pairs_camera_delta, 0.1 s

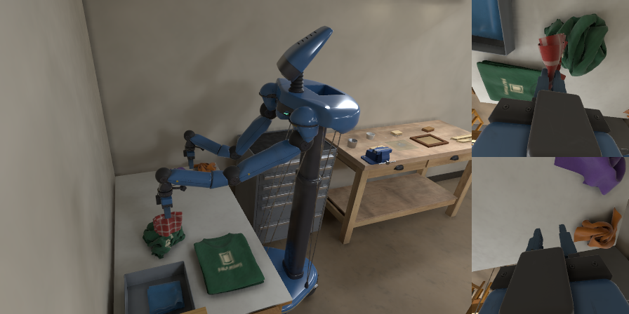R -309 58 2080, -3 88 48, -25 -47 85, 35. L -332 281 1472, -3 88 47, -31 -46 83, 12. Base. Camera 1206, 3 -88 -48

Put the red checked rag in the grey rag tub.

R: position x=+0 y=+1 z=-4 rotation rx=+0.3 ry=+0.0 rz=+0.0 | L: position x=+0 y=+3 z=-3 rotation rx=+0.4 ry=+0.0 rz=+0.0 grip=-3 | base forward=+12 left=+50 turn_left=+0.0
